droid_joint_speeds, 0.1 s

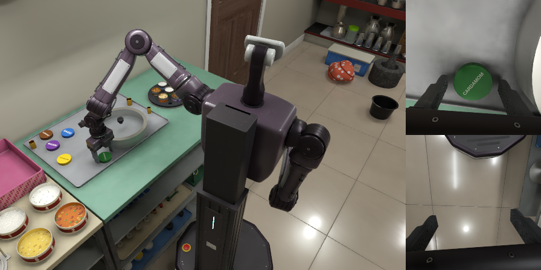R joints -10 -5 -16 118 -22 -111 35, 364 -89 732, 0 0 -100, 0 100 0, 110. L joints 4 129 -137 107 35 25 -18, -153 570 828, 0 0 -100, 100 -4 0, 76. Torso joints 633. Base. Camera -797 -281 1851, 65 36 -67, 51 -86 3

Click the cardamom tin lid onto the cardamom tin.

[0.00, 0.00, 0.00, 0.00, 0.00, 0.00, 0.00, 0.00, 0.03, -0.04, -0.01, -0.01, -0.01, -0.03, 0.00, 0.57, -0.001, 0.000, 0.000, 0.00]
